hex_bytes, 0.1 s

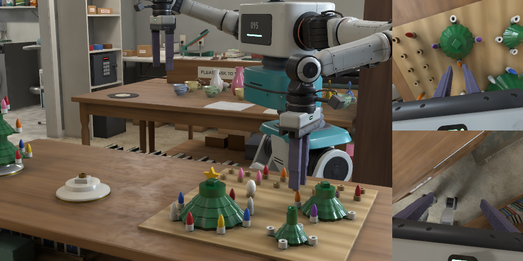R -114 171 1727, 0 100 0, -38 0 93, 128. L 232 374 1096, 0 100 0, -55 0 -84, 28. Base. Camera 1203, 0 23 97, 100 0 0

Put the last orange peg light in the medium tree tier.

80080080080080080000076D7107D3800800800C88800800800
